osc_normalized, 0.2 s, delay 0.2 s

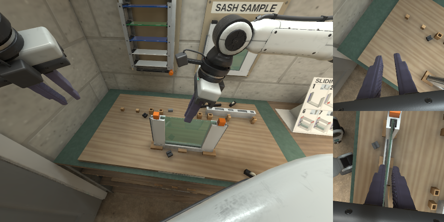R 377 -204 251, 10 17 -98, 87 -50 0, 14. L 480 131 362, 43 0 -90, 22 -97 11, 23. Base. Head -21 46. Camera 145 -29 568, 65 -25 -72, -36 -93 0

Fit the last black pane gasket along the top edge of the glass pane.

[0.105, -0.150, 0.017, -0.032, 0.063, -0.371, 0.45, 0.000, 0.000, 0.000, 0.000, 0.000, 0.000, 0.65, 0.000, 0.000, 0.000, 0.000, 0.000]
